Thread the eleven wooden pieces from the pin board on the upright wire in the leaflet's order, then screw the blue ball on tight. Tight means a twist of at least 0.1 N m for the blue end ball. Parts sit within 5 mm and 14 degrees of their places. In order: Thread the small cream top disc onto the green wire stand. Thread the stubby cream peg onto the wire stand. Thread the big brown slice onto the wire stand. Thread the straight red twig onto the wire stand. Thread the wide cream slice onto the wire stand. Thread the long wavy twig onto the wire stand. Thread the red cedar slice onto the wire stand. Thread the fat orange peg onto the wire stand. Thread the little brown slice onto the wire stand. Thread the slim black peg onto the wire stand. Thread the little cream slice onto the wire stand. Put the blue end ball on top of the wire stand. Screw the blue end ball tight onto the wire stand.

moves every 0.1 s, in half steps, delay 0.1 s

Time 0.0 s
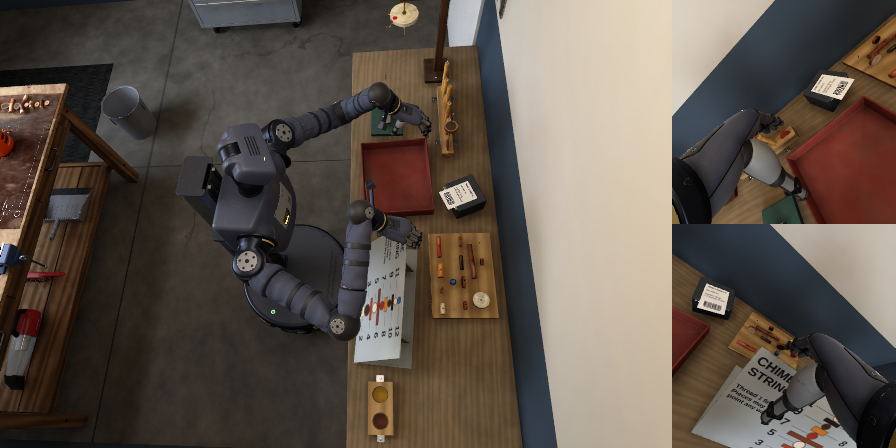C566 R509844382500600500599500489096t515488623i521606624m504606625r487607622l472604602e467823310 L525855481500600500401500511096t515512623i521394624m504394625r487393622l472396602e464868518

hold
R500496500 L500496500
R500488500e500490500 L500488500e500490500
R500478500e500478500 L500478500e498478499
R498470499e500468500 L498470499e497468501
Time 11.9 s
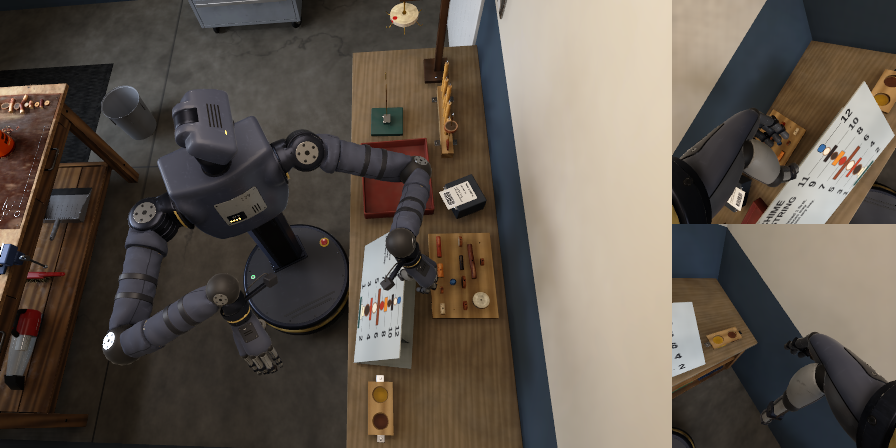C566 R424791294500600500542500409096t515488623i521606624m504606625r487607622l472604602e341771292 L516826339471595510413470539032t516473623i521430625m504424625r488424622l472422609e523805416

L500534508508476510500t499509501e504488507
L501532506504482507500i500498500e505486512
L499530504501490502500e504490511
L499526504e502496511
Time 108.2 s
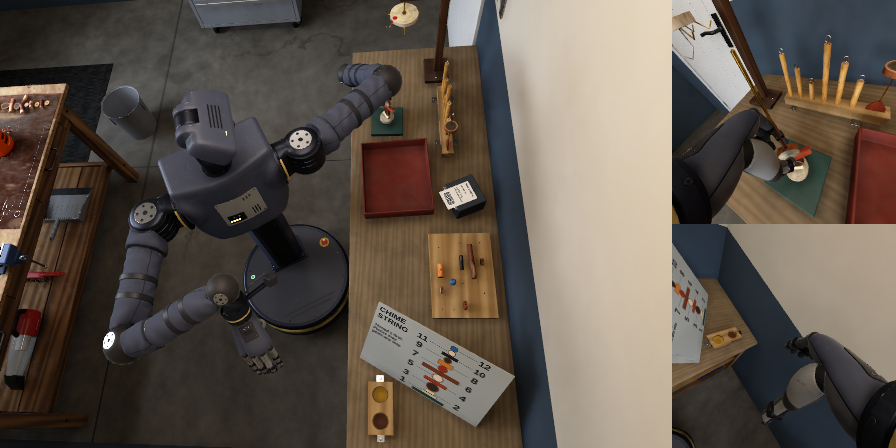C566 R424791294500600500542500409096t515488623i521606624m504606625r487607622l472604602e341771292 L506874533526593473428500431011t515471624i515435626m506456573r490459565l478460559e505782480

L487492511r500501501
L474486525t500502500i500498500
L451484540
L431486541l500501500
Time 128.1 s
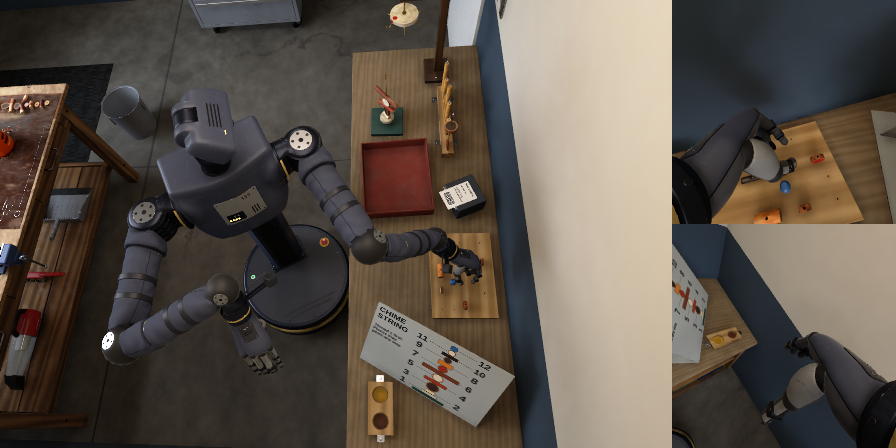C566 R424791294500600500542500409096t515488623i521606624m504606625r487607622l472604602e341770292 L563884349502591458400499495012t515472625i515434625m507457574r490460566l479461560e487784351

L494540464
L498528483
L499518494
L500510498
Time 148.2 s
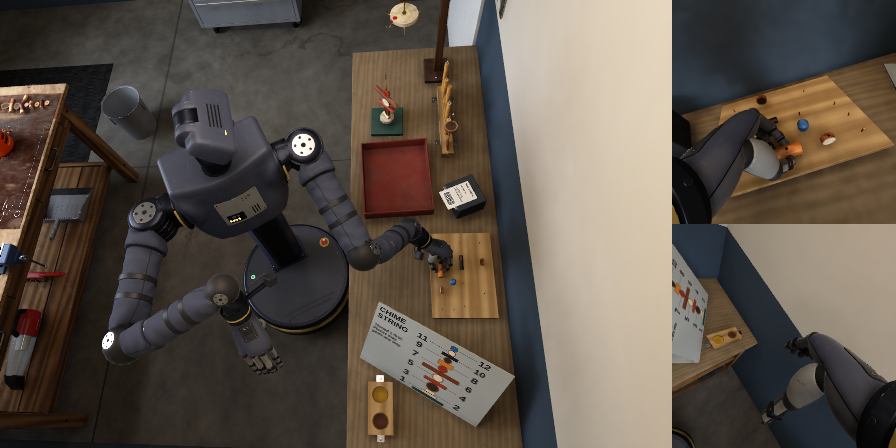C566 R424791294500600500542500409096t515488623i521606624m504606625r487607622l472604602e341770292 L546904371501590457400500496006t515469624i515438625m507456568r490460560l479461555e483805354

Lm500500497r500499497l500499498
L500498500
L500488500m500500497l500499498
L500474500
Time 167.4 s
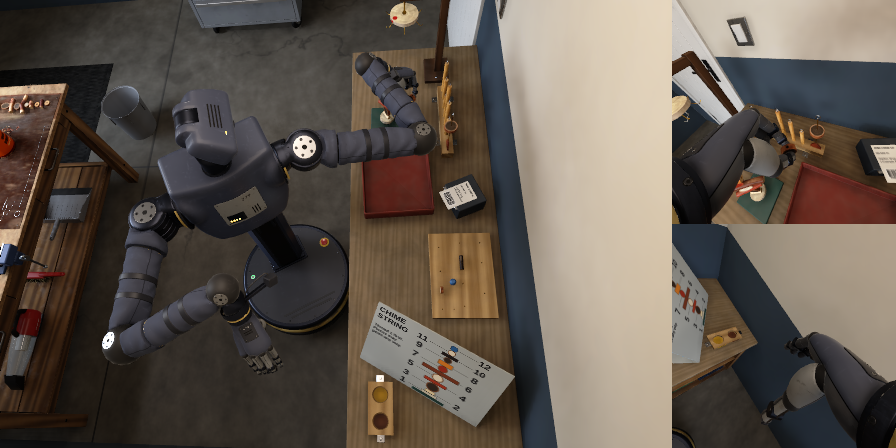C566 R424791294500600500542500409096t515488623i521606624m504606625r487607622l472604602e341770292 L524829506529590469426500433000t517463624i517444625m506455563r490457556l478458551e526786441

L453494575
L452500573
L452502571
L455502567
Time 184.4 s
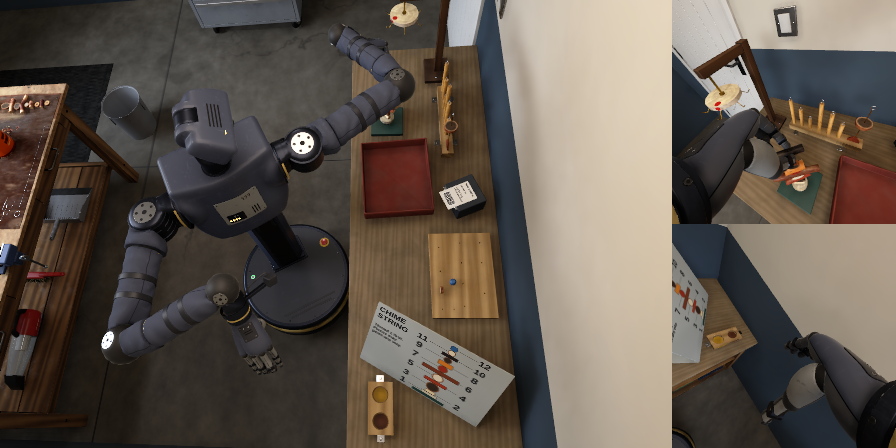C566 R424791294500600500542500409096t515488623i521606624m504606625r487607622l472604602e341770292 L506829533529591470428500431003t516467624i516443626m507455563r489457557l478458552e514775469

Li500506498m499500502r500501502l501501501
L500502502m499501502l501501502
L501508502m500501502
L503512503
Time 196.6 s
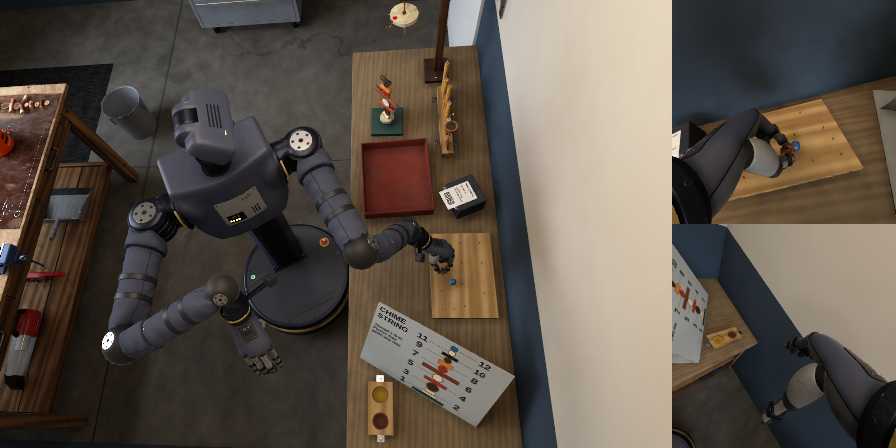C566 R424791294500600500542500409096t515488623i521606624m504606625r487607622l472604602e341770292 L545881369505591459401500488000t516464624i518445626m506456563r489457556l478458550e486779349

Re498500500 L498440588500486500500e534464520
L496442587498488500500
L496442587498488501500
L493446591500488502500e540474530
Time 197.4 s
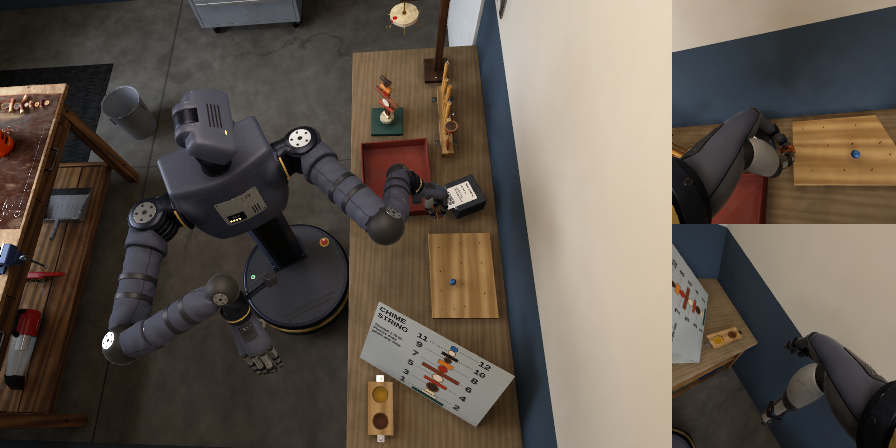C566 R424791294500600500542500409096t515488623i521606624m504606625r487607622l472604602e341770292 L542857410514591460405500468000t516464624i518445626m506456563r489457556l478458550e503768363

L475466597500488500500e552508558
L474468599500488500500
L473470598500486500500
L473472598500488500500
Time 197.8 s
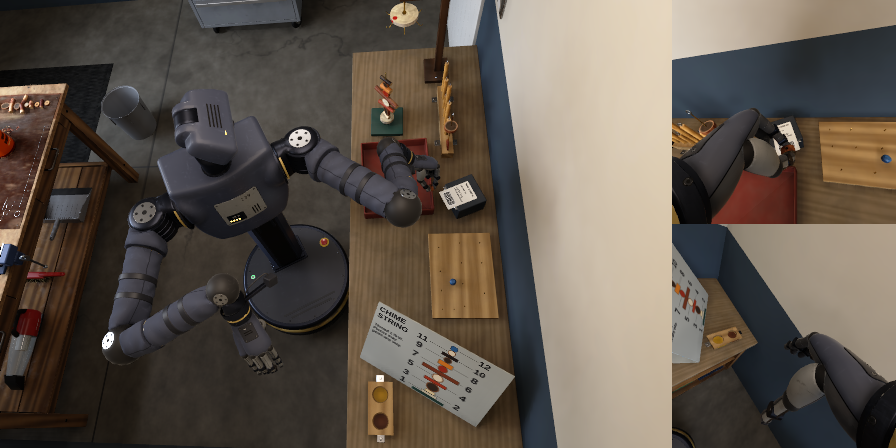C566 R424791294500600500542500409096t515488623i521606624m504606625r487607622l472604602e341770292 L537849432518591462409500458000t517464624i518445626m506455563r489457556l478458550e515771376

L471472598500488500500e548518585
L471472598500486500500
L473472598500486500500
L473470598500488500500
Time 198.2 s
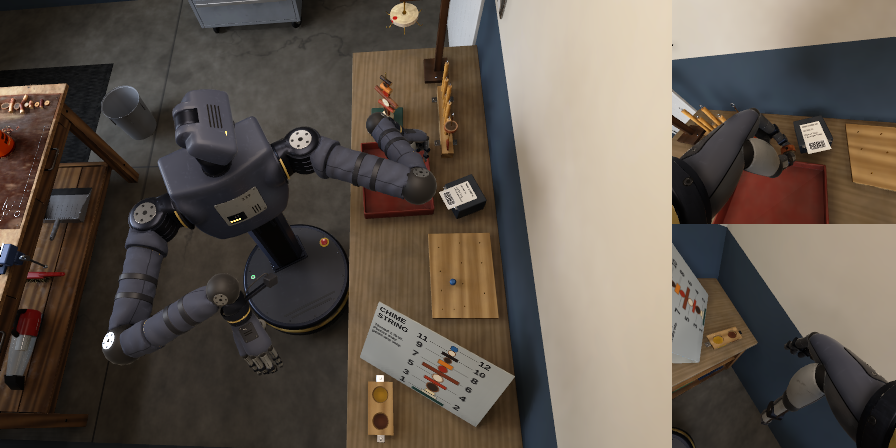C566 R424791294500600500542500409096t515488623i521606624m504606625r487607622l472604602e341770292 L530843454522591464414500449000t517464624i518445626m506455563r489457556l478458550e524775395

L471470598500488500500
L471472598500488500500
L473472598500486500500
L473470598500486500500
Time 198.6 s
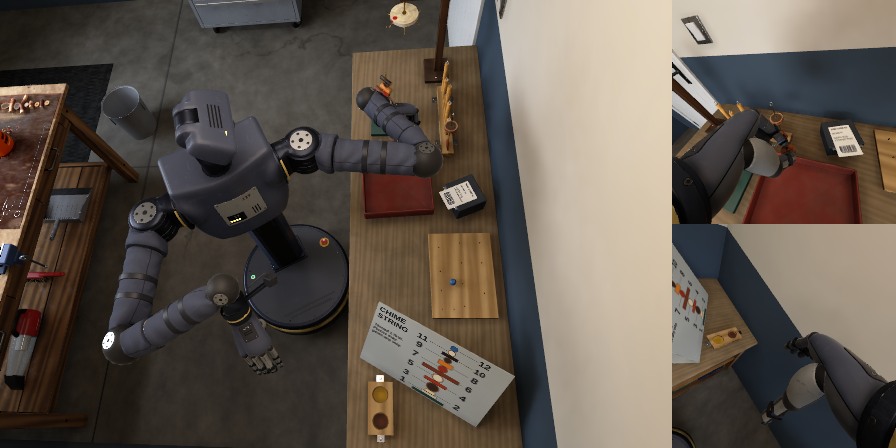C566 R424791294500600500542500409096t515488623i521606624m504606625r487607622l472604602e341770292 L524836476525591466419500441000t517464624i518445626m506455563r489457556l478458550e528778417

L471470598500488500500
L471474598500488500500
L471478598500486500500
L470482592
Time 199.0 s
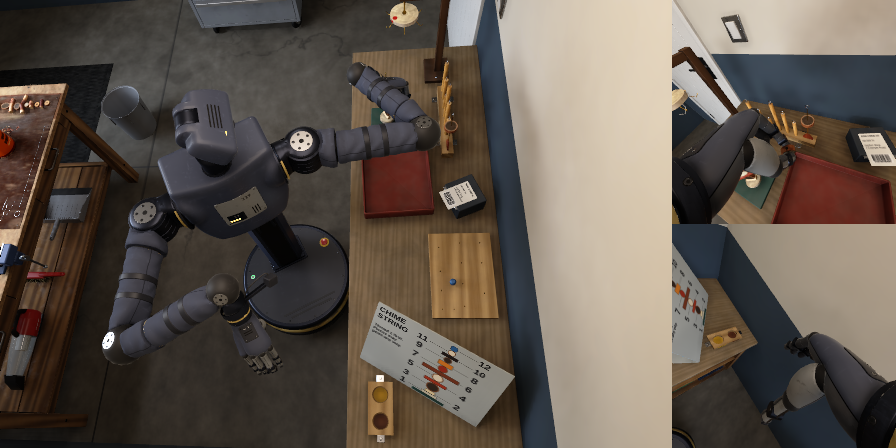C566 R424791294500600500542500409096t515488623i521606624m504606625r487607622l472604602e341770292 L518830498528591468425500434000t517464624i518445626m506455563r489457556l478458550e527779438

L471488586502496500500
L470496581
L471500579500498498500
L471502579
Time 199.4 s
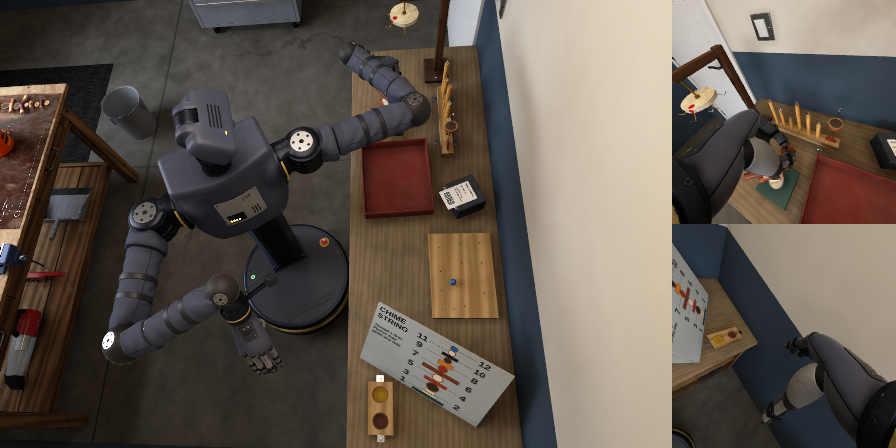C566 R424791294500600500542500409096t515488623i521606624m504606625r487607622l472604602e341770292 L512828517529591469427500431000t517464624i518445626m506455563r489457556l478458550e521777456

L472502574
L478502558
L484502539
L494500517
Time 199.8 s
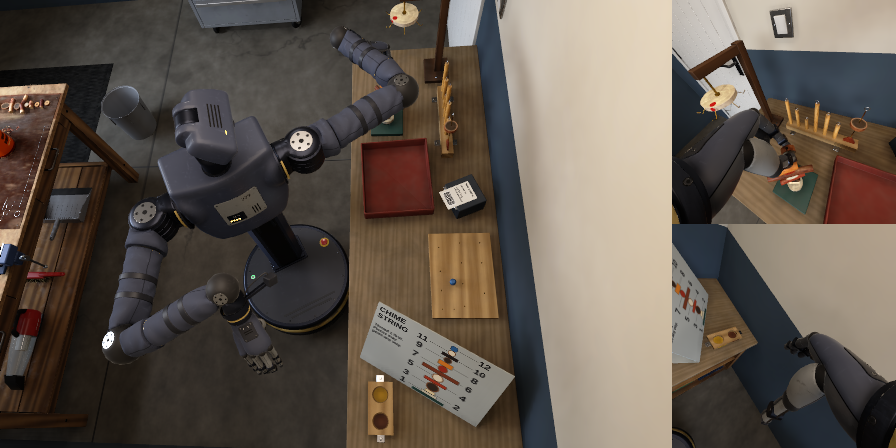C566 R424791294500600500542500409096t515488623i521606624m504606625r487607622l472604602e341770292 L507829532530590469427500431000t517464624i518445626m506455563r489457556l478458550e514777469

L499500504
hold
hold
L500506500
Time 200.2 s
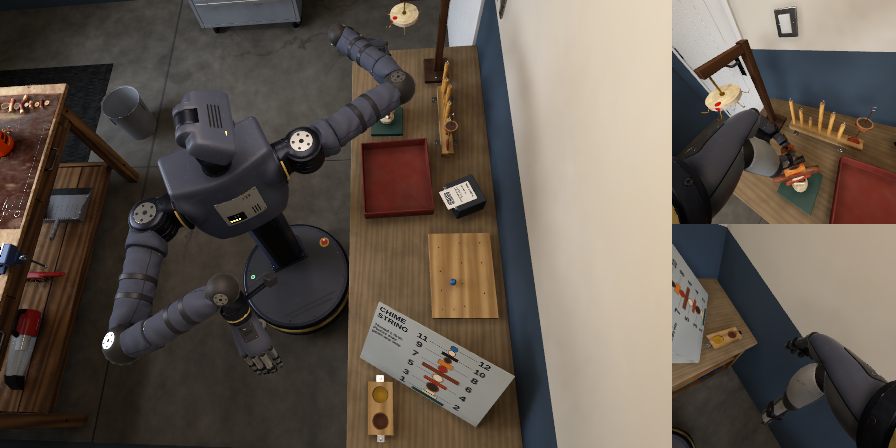C566 R424791294500600500542500409096t515488623i521606624m504606625r487607622l472604602e341770292 L506829533530590469428500431000t517464624i518445626m506455563r489457556l478458550e514777469

L500512500
L500514500
L500512500
L500510500
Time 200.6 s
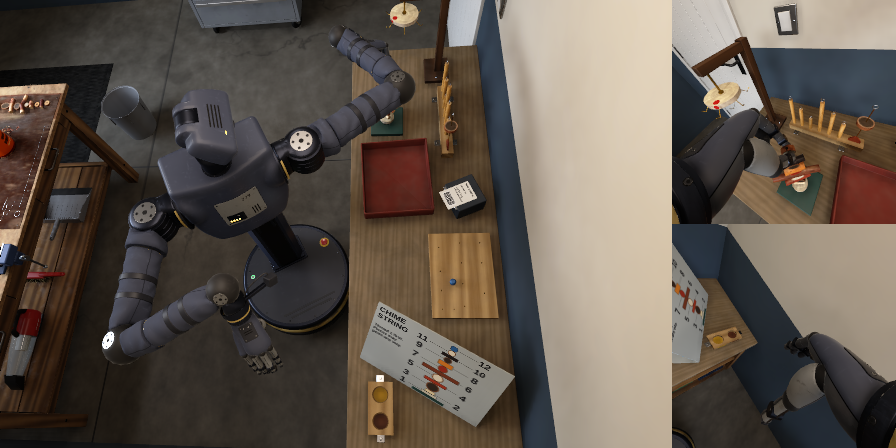C566 R424791294500600500542500409096t515488623i521606624m504606625r487607622l472604602e341770292 L506831533530590469428500431000t517464624i518445626m506455563r489457556l478458550e514777469

L500510500
hold
L500502500
hold
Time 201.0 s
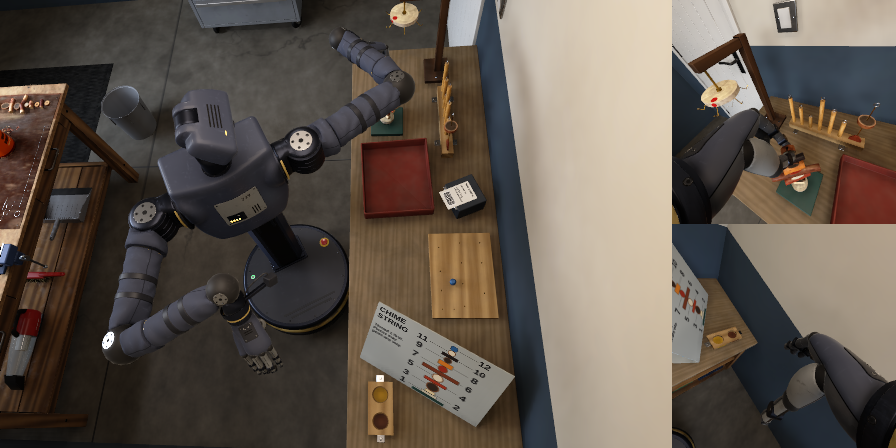C566 R424791294500600500542500409096t515488623i521606624m504606625r487607622l472604602e341770292 L506833533530590469428500431000t517464624i518445626m506455563r489457556l478458550e514777469

hold
L500512500
L500526500
L500530500
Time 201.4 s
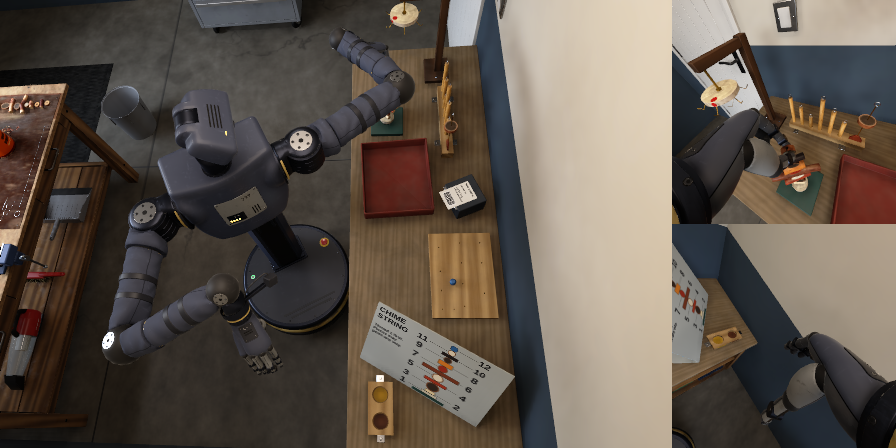C566 R424791294500600500542500409096t515488623i521606624m504606625r487607622l472604602e341770292 L506835533530590469428500431000t517464624i518445626m506455563r489457556l478458550e513778470

L500528500t502487496i501513495
L500516500t501496499i500504499
Lt500501500i500499500
L500500500t500502500i501498500
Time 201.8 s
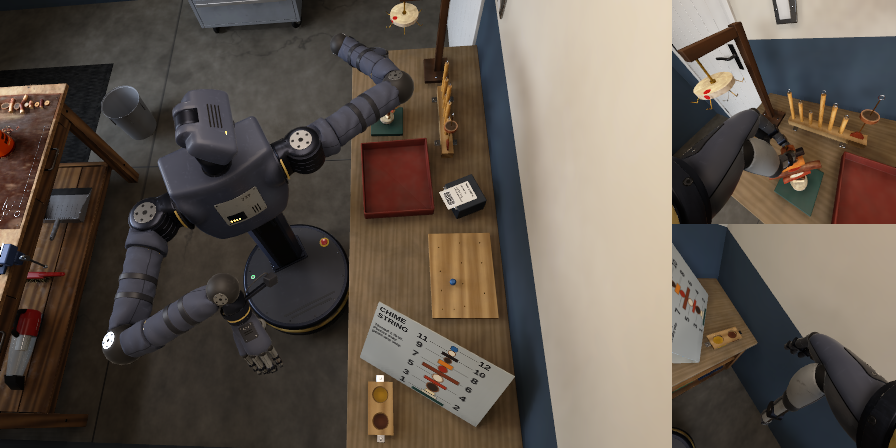C566 R424791294500600500542500409096t515488623i521606624m504606625r487607622l472604602e341770292 L506839533530590469428500431001t517465624i517444626m506455563r489457556l478458550e513778470

Lt500503500i500497500
Lt500504500i500496500
Lt499505500i498493500m500502504r500502504l500502504
Lt499503500m500501504r500501503l500501503
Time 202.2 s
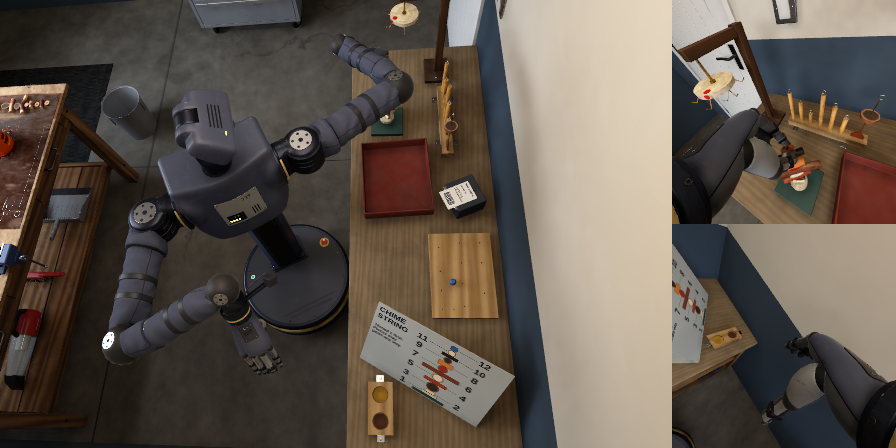C566 R424791294500600500542500409096t515488623i521606624m504606625r487607622l472604602e341770292 L506839533530590469428500431007t517469624i517440626m506455563r489457556l478458551e513778470

Lt499501500m500500505r500502506l501502505
Lt499500500m500500503r500501504l501501503
Lm500500502r500500504
Lm500500502r500500502l500500502
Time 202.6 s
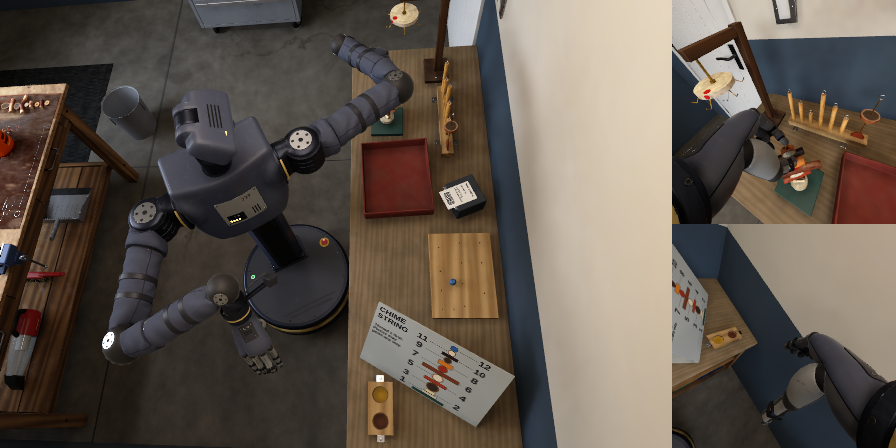C566 R424791294500600500542500409096t515488623i521606624m504606625r487607622l472604602e341770292 L506839533530590469428500431011t516471625i516435626m506456569r490459563l478461556e513778470

Lm500500502r500500502
Lm500500502r500500502l500500502
Lm500500502r500500502l501500502
L498498501m500500502
L490492508m500500502r500501501
L481484518m500500502
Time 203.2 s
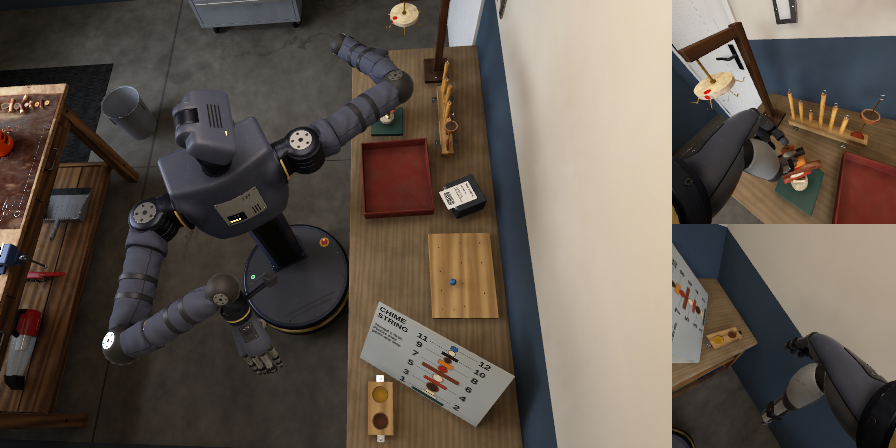C566 R424791294500600500542500409096t515488623i521606624m504606625r487607622l472604602e341770292 L505839534530591469428500431011t515471625i516435626m506456572r490459566l479461559e512778471

L472478530
L465476537m500500501
L468480531
L478486522e483492521
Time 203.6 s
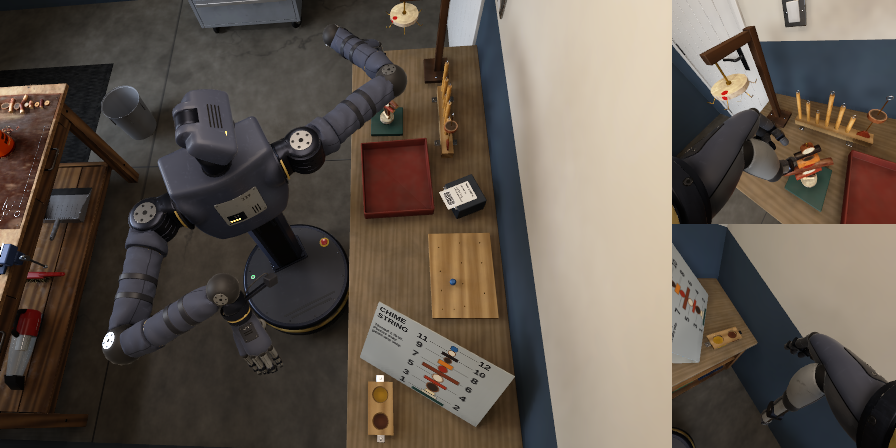C566 R424791294500600500542500409096t515488623i521606624m504606625r487607622l472604602e341770292 L499834541530590469428500431011t515471625i516435626m506456574r490460566l479461559e507778478

L489492510e491492510
Le497496503
hold
hold
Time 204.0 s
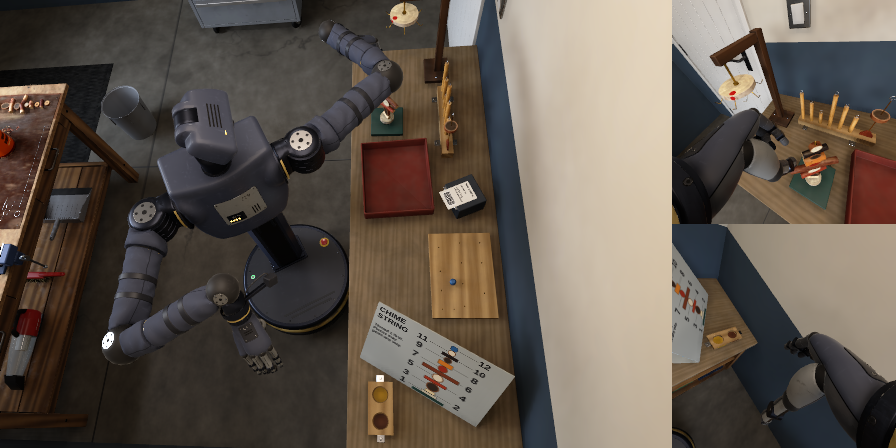C566 R424791294500600500542500409096t515488623i521606624m504606625r487607622l472604602e341770292 L498833542530590469428500431011t515471625i516435626m506456574r490460566l479461559e506776479

hold
Lt499504501i499494501m500500505
Lt499516502i501481502m499496521
L500500500t500530501i504470501m497474543
Lt500534498i507470498m499446543
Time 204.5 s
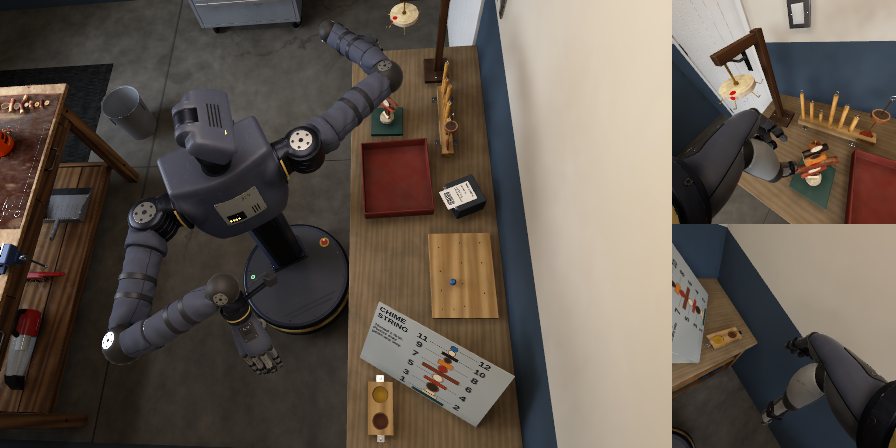C566 R424791294500600500542500409096t515488623i521606624m504606625r487607622l472604602e341770292 L498833542530590469428500431040t515488627i517415628m505451600r490460566l479461559e506776479

Lt501524496i506479496m500449525
Lt500512497i504490497m503465506
Lm502485500
hold
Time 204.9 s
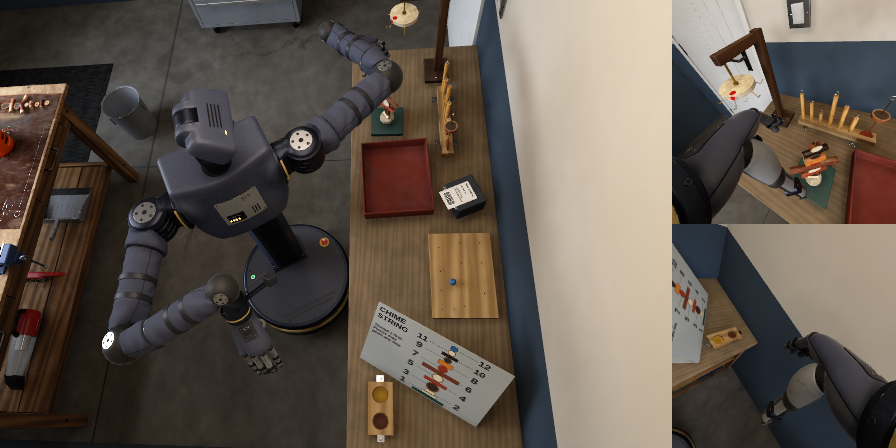C566 R424791294500600500542500409096t515488623i521606624m504606625r487607622l472604602e341770292 L498833542530590469428500431096t515512623i523397625m506396626r490460566l479461559e506776479

hold
L485498484t500496501i501503500m500504500
L467496467t500488501i501511500m500512499
L449490447t500486501m500511500
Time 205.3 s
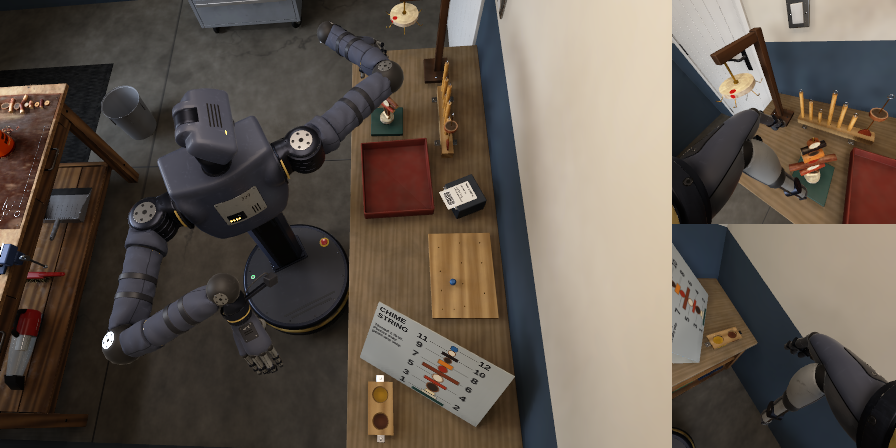C566 R424791294500600500542500409096t515488623i521606624m504606625r487607622l472604602e341770292 L494833539530591470428500431090t515507624i524403627m506400625r490460566l479461559e506776478

L439486430t500487500i500506498m500512500
L446490417500502502500t500488500i500508499m500512500
L466500410501506502500t500487500i500512500m500512500
L509516410503510503500t500487500i500513500m500512500
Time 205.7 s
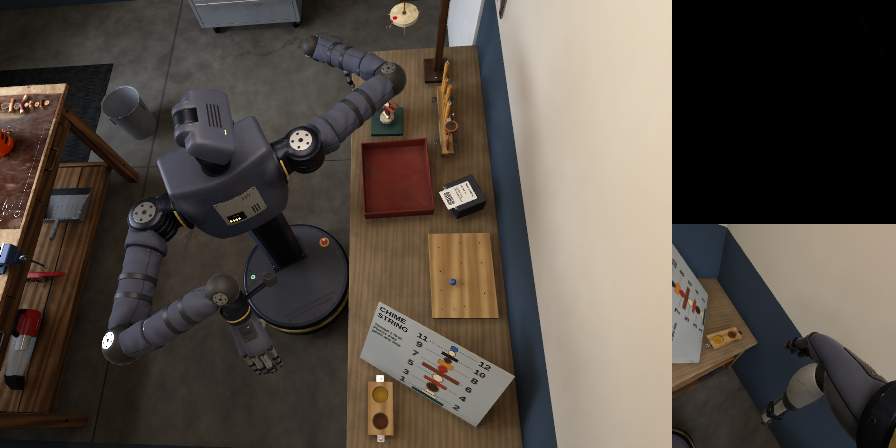C566 R423791294500600500542500409096t515488623i521606624m504606625r487607622l472604602e341770292 L483831521528591470427501432059t515490624i524416625m506416625r490460566l479461559e510777475

L546528412505512503500t500489500i500512500m500512500
L564534414505512503500t500499500i500501500m500501500
L566534419505512503500t500494499i499504500m500503499r500500498l500500499
L564534421505512503500t500501500i500501500m500501500r501500500l500500501
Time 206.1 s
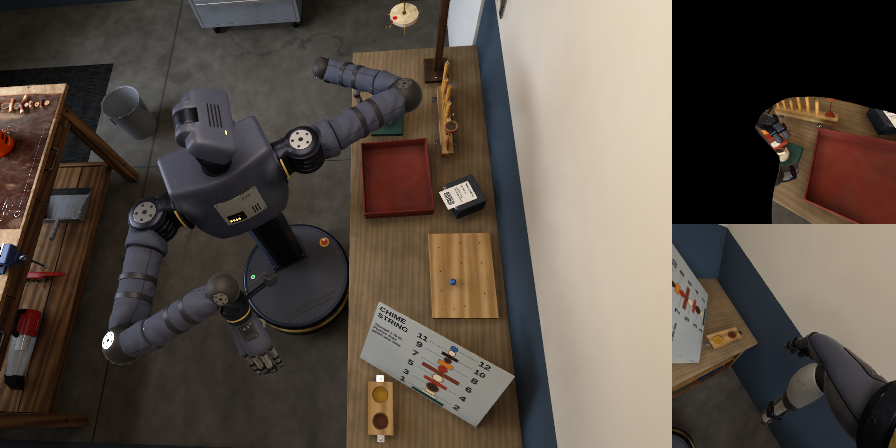C566 R424791294500600500542500409096t515488623i521606624m504606625r487607622l472604602e341770292 L495838503524593473421502438042t515481624i524424625m506423625r490460566l479461559e521777457

L561534418505512503500t500495499i500504499m500505499r500500499l500500499
L559534417506512501500t500499500i500502500m500502500r500500501l500500501e532496401
L557534415506512501500t500496500i500502500l501500500e524494399
L557534415505512503500t501491499i500505500m500504500r500499498l500500498e517488395
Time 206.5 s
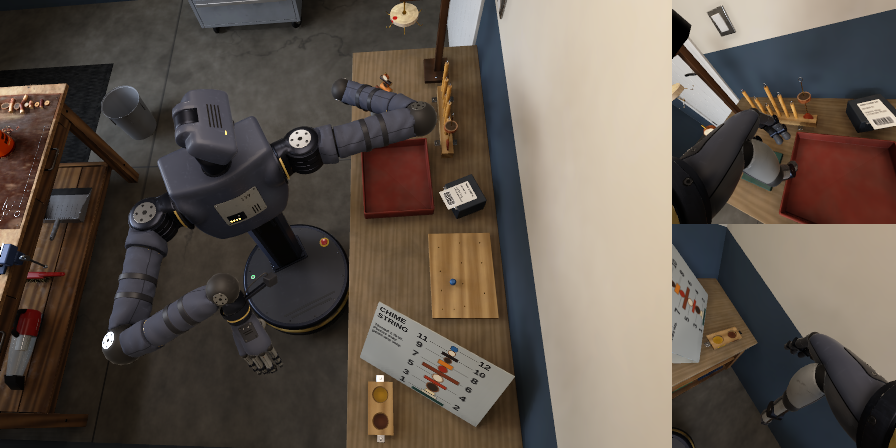C566 R424791294500600500542500409096t515488623i521606624m504606625r487607622l472604602e341770292 L508846484520595475416503446035t515477624i524428625m506427625r490460566l479461560e528776435

L555534414505512503500t500499500i500501500m500501500r500499500l501500500
L553534414505512503500t500504500i500498500r500500501l500500501
L551534414508512502500
L552534412508510502500t500503501
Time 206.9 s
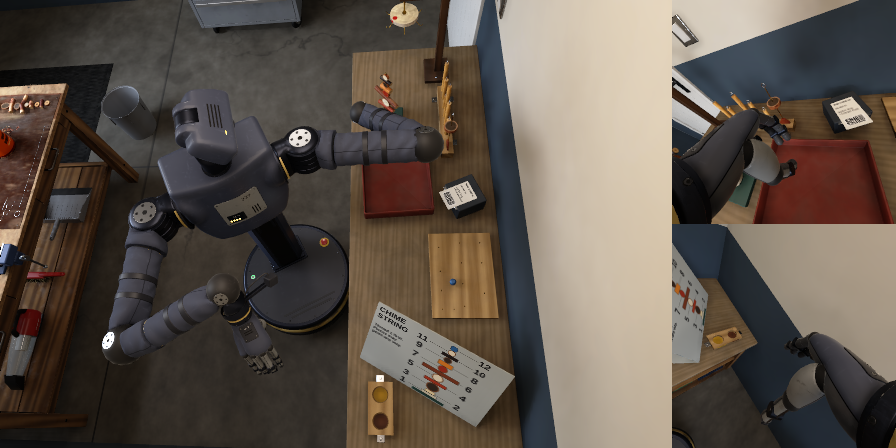C566 R424791294500600500542500409096t515488623i521606624m504606625r487607622l472604602e341770292 L520854465516596478411504454034t515477624i524428625m506428625r490460566l479461560e528771412

L554534412505510503500
L554534412505512503500
L551534414507512504500
L553532414508512502500e469480425
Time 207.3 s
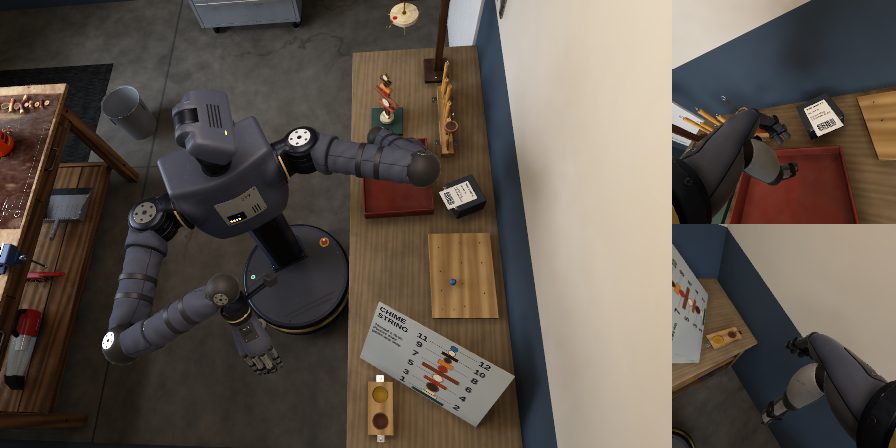C566 R424791294500600500542500409096t515488623i521606624m504606625r487607622l472604602e341770292 L532862445511598482408503462035t515478625i524428625m506428625r490460566l479461560e522766392

L554532412506512501500e467486432
L552534412505512503500e466492436
L551534414507510504500e463496438
L548534411508510502500e464500444
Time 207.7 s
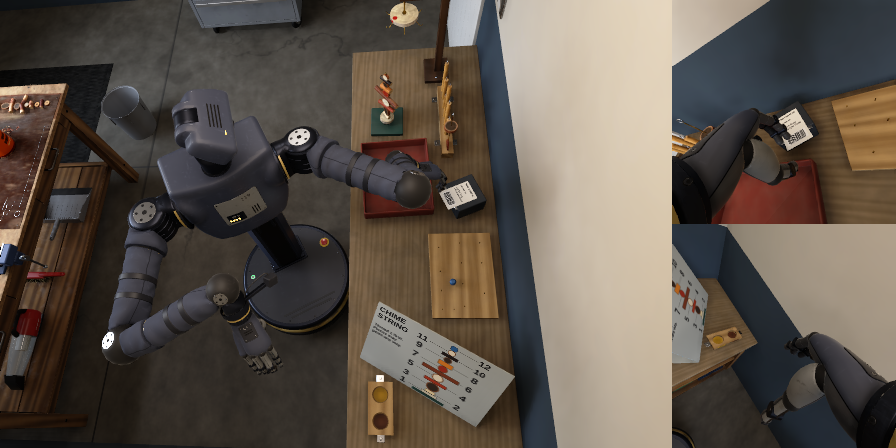C566 R424791294500600500542500409096t515488623i521606624m504606625r487607622l472604602e341770292 L543869426508599486404503471035t515478625i524428625m506428625r490460566l479461560e515764378

L543534407508512502500e463508448
L537534406508512502500e460512445
L529532402508512502500e459516449
L522532400505512503500e450526443
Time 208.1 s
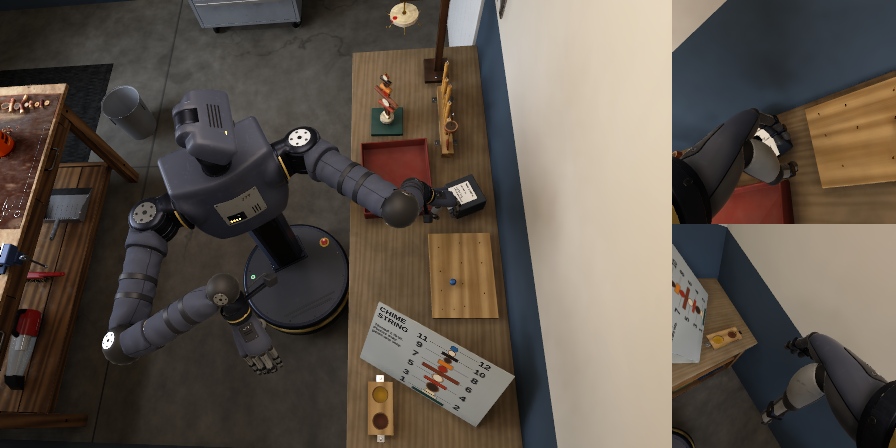C566 R424791294500600500542500409096t515488623i521606624m504606625r487607622l472604602e341770292 L551877405505599491402503480035t515478625i524428625m506428625r490460566l479461560e506766366

L516532399505512503500e441534439
L508534397508512502500e443530447
L504532396508512502500
L504530398506512501500
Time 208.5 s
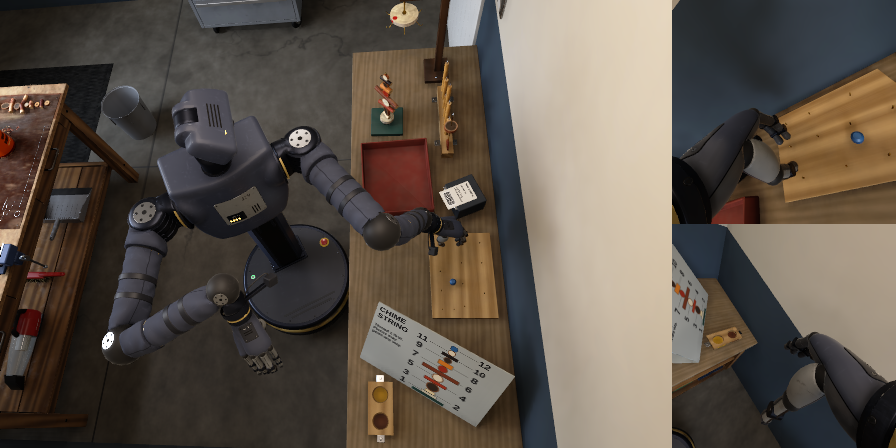C566 R424791294500600500542500409096t515488623i521606624m504606625r487607622l472604602e341770292 L554885382502600496401501489035t515478625i524428625m506428625r490460566l479461560e494773355

L501532402506510501500
L500536414505510503500
L502536433503508503500
L501532459502504500500
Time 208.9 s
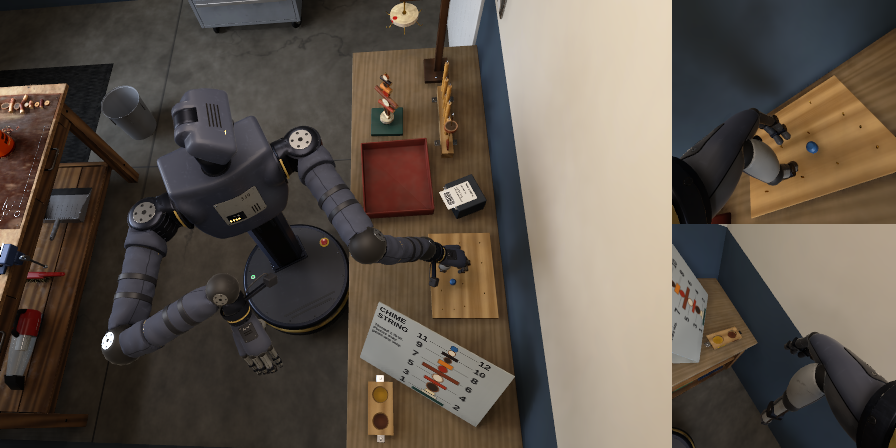C566 R424791294500600500542500409096t515488623i521606624m504606625r487607622l472604602e341770292 L554893363499600500400499496035t515478625i524428625m506428625r490460566l479461560e487780350

L500526482
L501516494
L500508500
L500504500
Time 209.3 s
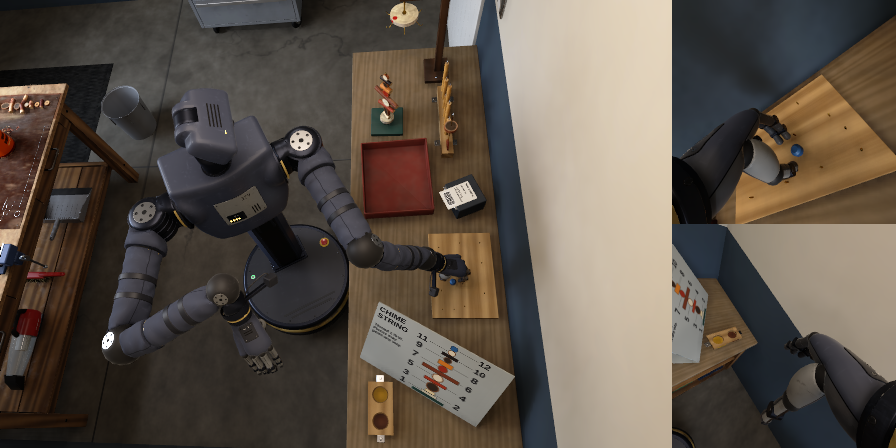C566 R424791294500600500542500409096t515488623i521606624m504606625r487607622l472604602e341770292 L554897361499600500400499497035t515478625i524428625m506428625r490460566l479461560e485784350

L500502500
hold
hold
hold
Le489510495
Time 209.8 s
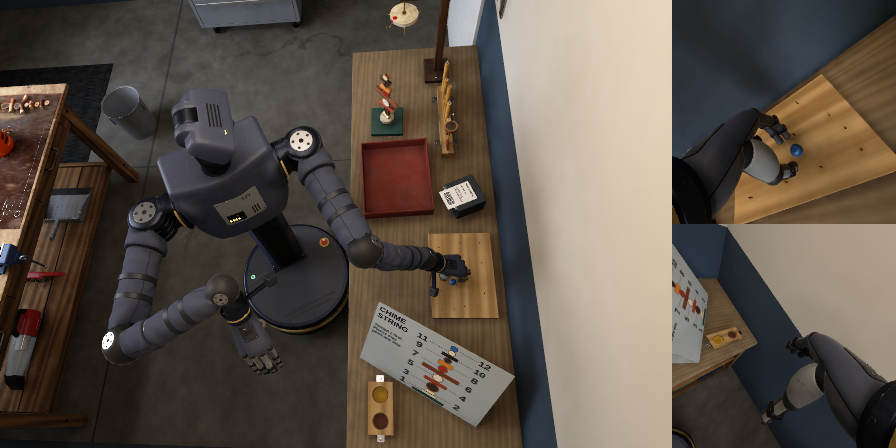C566 R424791294500600500542500409096t515488623i521606624m504606625r487607622l472604602e341770292 L554897360500600500400500497035t515478625i524428625m506428625r490460566l479461560e485785350

Le478518491
Le474522490
Le470522489
Le471526491
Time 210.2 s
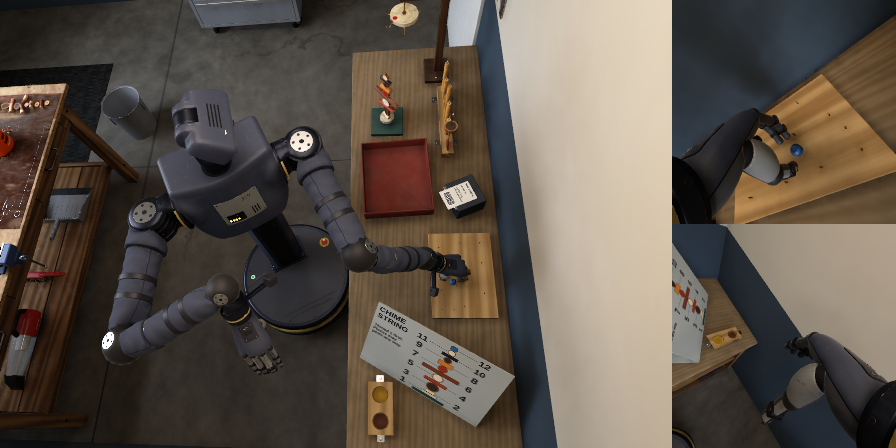C566 R424791294500600500542500409096t515488623i521606624m504606625r487607622l472604602e341770292 L554897360500600500400500497035t515478625i524428625m506428625r490460566l479461560e480789348

Le471528493
Le468530495
L500500500e466536496
Le464540498
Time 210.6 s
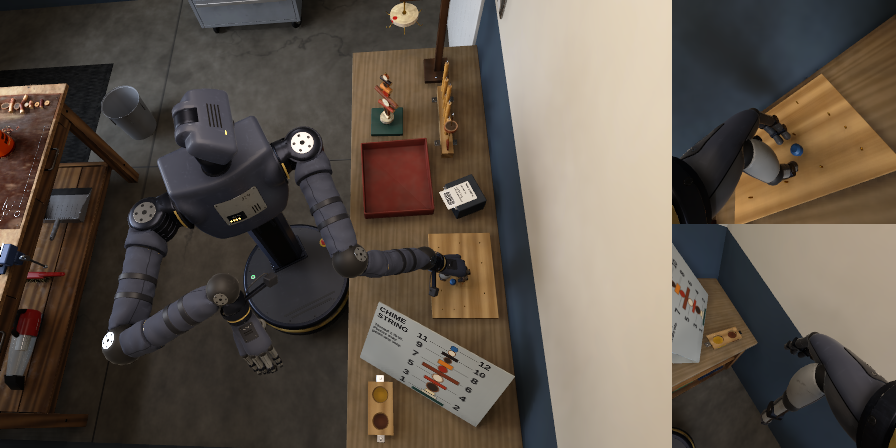C566 R424791294500600500542500409096t515488623i521606624m504606625r487607622l472604602e341770292 L554897361499600500400499497035t515478625i524428625m506428625r490460566l479461560e473796346

Le459548500
Le458552504
Le459554509
Le459560515
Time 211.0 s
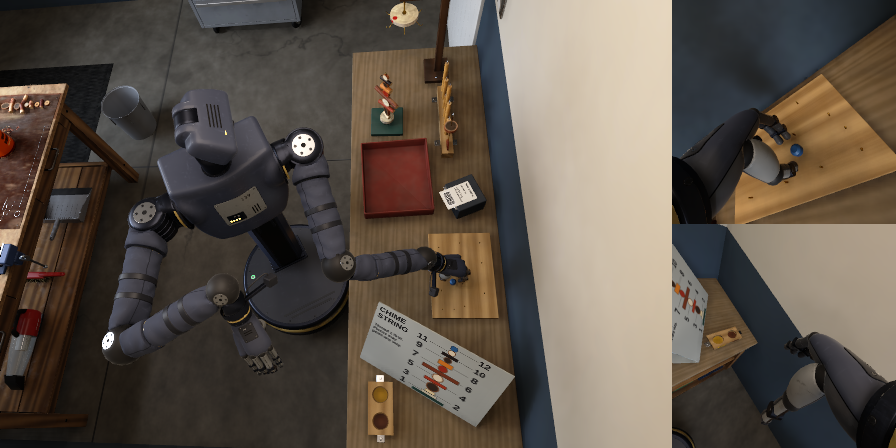C566 R424791294500600500542500409096t515488623i521606624m504606625r487607622l472604602e341770292 L554897360499600500400499497035t515478625i524428625m506428625r490460566l479461560e464807347

Le460564521
L500500500e461566528
Le465566535
Le477546527
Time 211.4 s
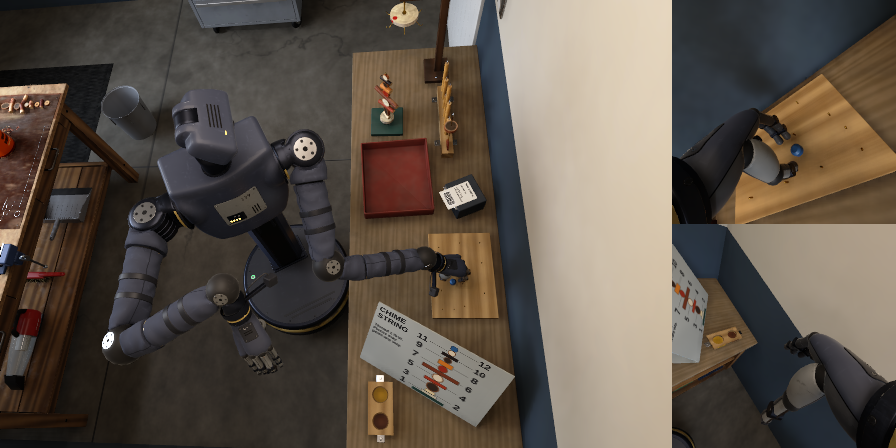C566 R424791294500600500542500409096t515488623i521606624m504606625r487607622l472604602e341770292 L554897361499600500400499497035t515478625i524428625m506428625r490460566l479461560e456821353

hold
hold
L500502498
L505510497
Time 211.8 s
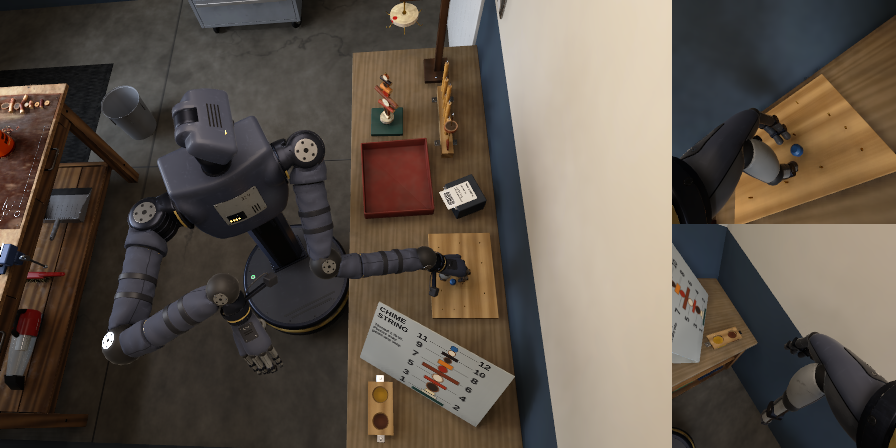C566 R424791294500600500542500409096t515488623i521606624m504606625r487607622l472604602e341770292 L554897360500600500400500497035t515478625i524428625m506428625r490460566l479461560e455823355

L509518496500502498500e515498499
L509522496e517496498
L505522497e515496499
L502522499e512496501
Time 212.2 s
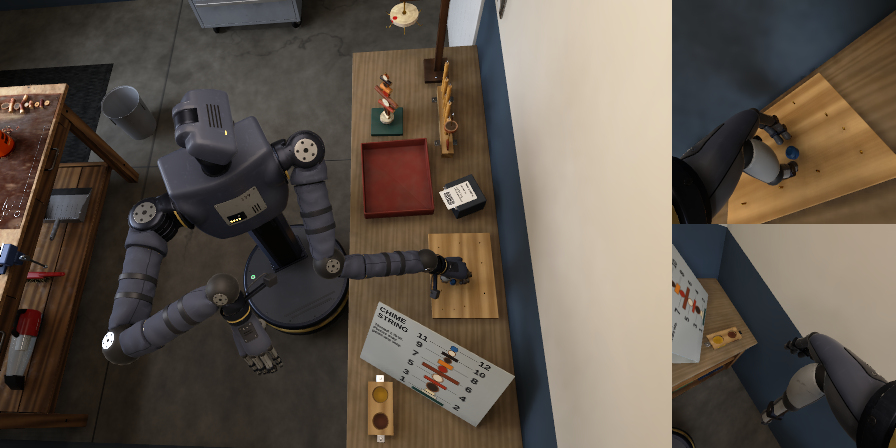C566 R424791294500600500542500409096t515488623i521606624m504606625r487607622l472604602e341770292 L555902360500600500400500498035t515478625i524428625m506428625r490460566l479461560e458823355

L500520498e510498500
L500512500
hold
hold
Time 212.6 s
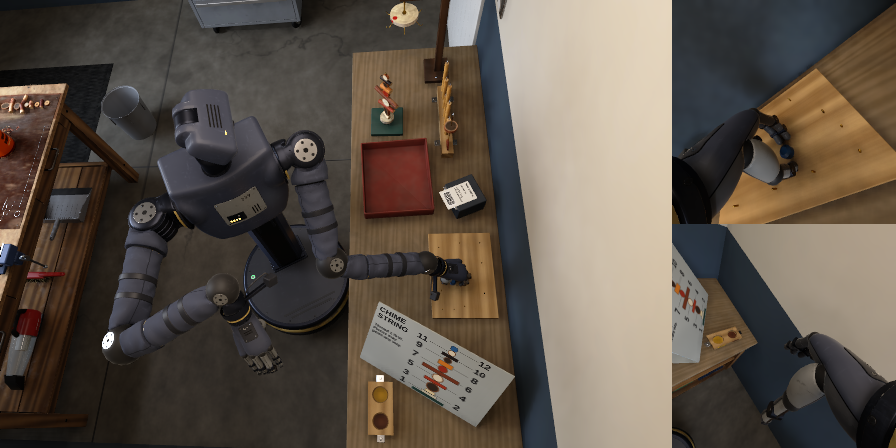C566 R424791294500600500542500409096t515488623i521606624m504606625r487607622l472604602e341770292 L556905359500600500400500498035t515478625i524429625m506428625r490460566l479461560e459823355

Lt500495500i500503501m500503501
Lt500488500i500511501m500511501
Lt500492500i500511500m500511500e505490495
Lt500494499i500503499m500503499r500500499l500500499
Lt501487496i499504498m500504497r500500497l500500498
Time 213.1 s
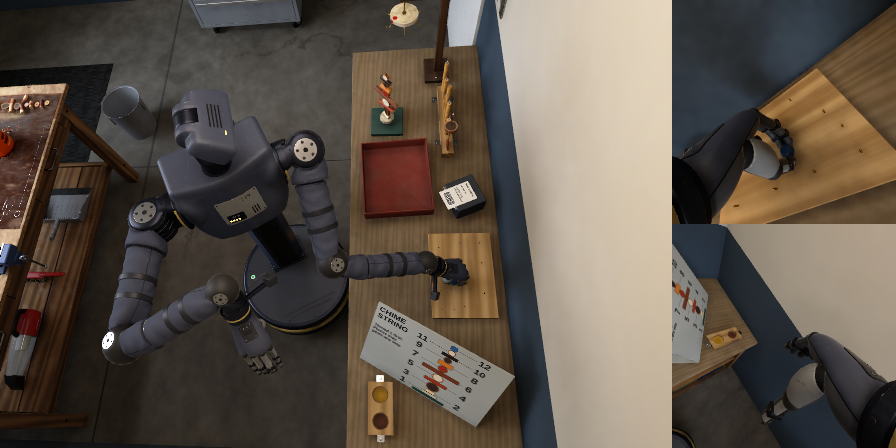C566 R424791294500600500542500409096t515488623i521606624m504606625r487607622l472604602e341770292 L556904359500600500400500498017t515470625i524438626m506437625r490460566l479461560e460821354

Lt501481494i499507498m500507497l501500497
Li499509497m500508497r500500497
Lt501485495r500500497l501499497
Lr500500497e505490495
